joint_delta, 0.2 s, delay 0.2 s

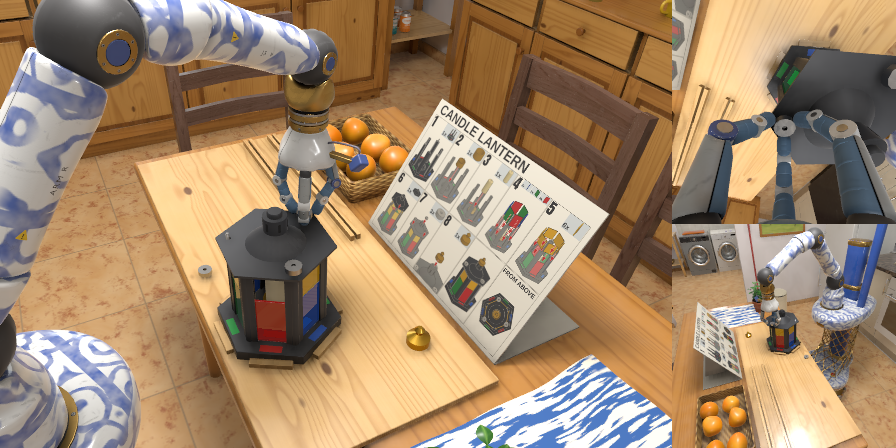R joints 9 32 7 84 -4 68 -159, 559 -38 205, -7 0 -100, -92 38 6, 25, tips 0 -20 147, 18 11 147, -18 10 147. Torso joints 499. Base. Camera -13 -537 763, 63 48 -61, 62 -78 3

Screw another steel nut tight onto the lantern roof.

R489499485506505492562481t500510496i490494495m512493494
